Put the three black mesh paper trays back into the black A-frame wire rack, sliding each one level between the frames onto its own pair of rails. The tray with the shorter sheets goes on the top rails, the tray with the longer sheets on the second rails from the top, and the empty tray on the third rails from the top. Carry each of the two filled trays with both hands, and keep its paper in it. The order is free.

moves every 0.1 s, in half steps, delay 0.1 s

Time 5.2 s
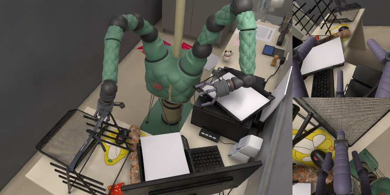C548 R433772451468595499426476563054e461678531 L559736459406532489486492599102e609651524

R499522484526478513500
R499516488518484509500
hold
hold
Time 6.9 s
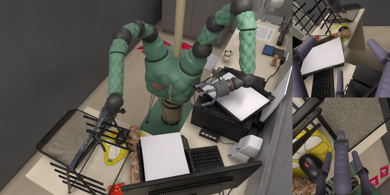C548 R432777447458590511421458544054e465688521 L559736459406532490487492599102e609651524

R493532505
R489542505
R487548506
R483550507
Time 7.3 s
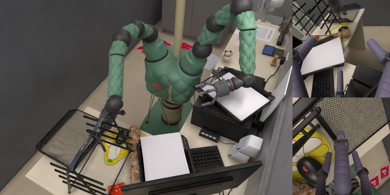C548 R431782448458590511421458544054e464690520 L559736459406532490487492599102e609651524

R483548507
R484540509
R487532506
R489522505
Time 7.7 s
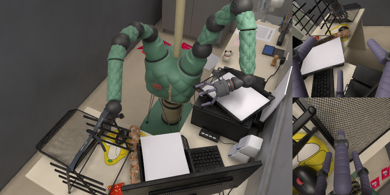C548 R429790448458590511421458544054e462694519 L559736459406532490487492599102e609651524

R491514504
hold
R497502502500500500460
R498500504500500500460
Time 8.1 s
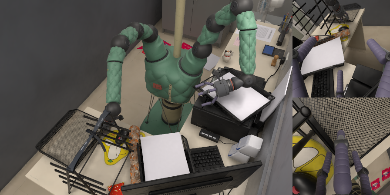C548 R427793449458590511421458544054e461696519 L559736459406532490487492599102e609651524

R499498503500500500460
hold
hold
R499496503500500500460
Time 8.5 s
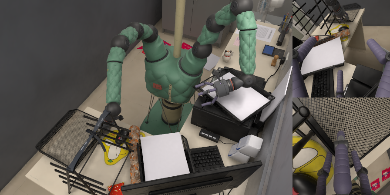C548 R427794449458590511421458544045e461696519 L559736459406532490487492599102e609651524

R499496503500500500471
hold
hold
hold
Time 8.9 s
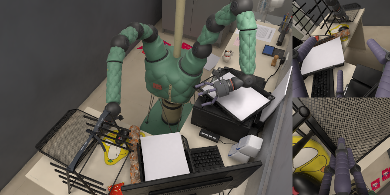C548 R427794449459590511420458544022e461696519 L559736459406532490487492599102e609651524

hold
R495494506
R491490511499500503500
R480480524497500502500
R468470534495500503500
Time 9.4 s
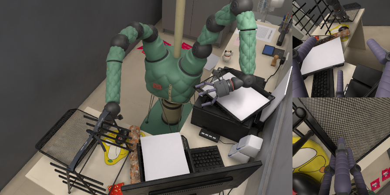C548 R427793450459591511420459544022e460696519 L559736459406532490487492599102e609651524

R450458547492494503500
R432448559493488505500
R414442572493476505500
R402436580495464503500
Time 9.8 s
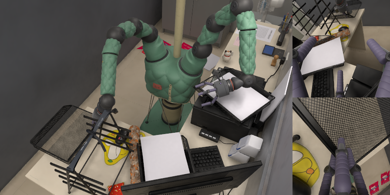C548 R419787457458591506418460542022e456688526 L559736459406532490487492599102e609651524

R393434584498452504500
R386428581499442503500
R381424575501432504500
R379422564501428504500
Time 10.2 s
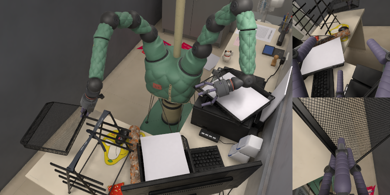C548 R402778469459591493410461518022e448677543 L559736459406532490487492599102e609651524

R384428551499430506500
R391438536499434506500
R400448521497438507500
R405458503496438505500
